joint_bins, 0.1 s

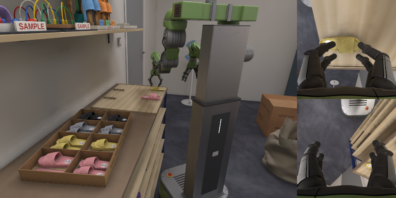R joints -9 -55 92 82 105 165 23, 356 -156 163, 0 0 -100, 0 100 0, 126, tips 18 -74 147, 18 74 147, -18 74 147, -18 -74 147. L joints -15 31 20 50 135 127 25, 609 55 65, 0 0 -100, 57 82 0, 55, tips 18 35 146, 18 -35 146, -18 -35 146, -18 35 146. Torso joints 755. Base. Camera -937 809 575, 85 -38 -36, -40 -92 1

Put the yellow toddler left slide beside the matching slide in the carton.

128 128 128 128 128 128 128 255 128 128 128 128 128 128 128 128 128 128 128 128 128 128 125 128 131 123 131 112 128 128 128 128 128 128 128 128 128 128 128 128 128 128 128 128
